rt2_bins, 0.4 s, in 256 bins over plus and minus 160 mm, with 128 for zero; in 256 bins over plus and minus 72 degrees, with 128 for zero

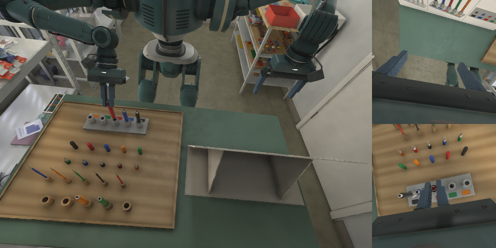R 436 -163 946, 56 0 -83, 1 -100 1, 12. L 393 396 1043, 0 0 -100, 0 -100 0, 110. Base. Camera 842 98 1420, -60 3 -80, -7 99 9

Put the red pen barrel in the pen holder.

0 129 128 124 128 128 128 255 128 128 128 128 128 128 0 128 128 128
